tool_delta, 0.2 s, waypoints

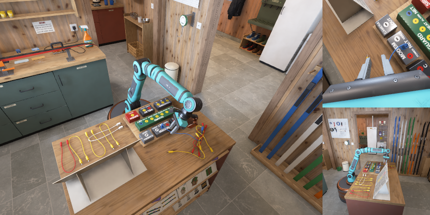R 102 824 699, -46 88 -9, -21 0 98, 30. Base. Camera 979, 3 67 74, 100 -4 0

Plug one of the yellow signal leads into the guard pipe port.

R476453550497491507500 B500500500
